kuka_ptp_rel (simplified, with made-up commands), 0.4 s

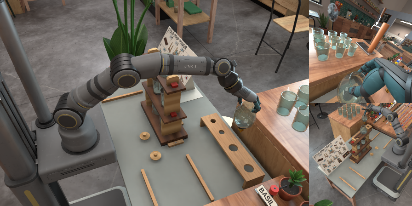R joints 22 45 15 58 -38 43 73, 682 -176 335, 30 17 -94, 49 -87 0, 40, tips 13 12 105, 17 64 105, 3 64 105. Torso joints 576. Base. Camera 116 -734 1011, 24 70 -67, 94 -35 -3

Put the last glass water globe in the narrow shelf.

PTP_REL {A1 -7.19, A2 -8.25, A3 0.52, A4 3.17, A5 -1.22, A6 8.10, A7 6.00}
GRIP(24.9)
